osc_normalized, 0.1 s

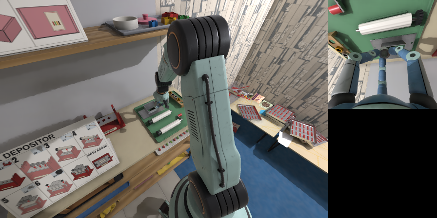R 470 -233 976, 27 -13 -95, 76 64 13, 20, tips 0 -15 146, 22 12 146, -11 7 145. Base. Camera 29 155 1543, 50 -48 -73, -69 -72 0

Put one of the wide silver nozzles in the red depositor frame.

[0.046, 0.169, 0.017, -0.003, -0.005, 0.074, 0.93, 0.000, -0.006, 0.001, 0.013, 0.006, 0.006, -0.006, 0.006, 0.006, 0.000, 0.000, 0.000]
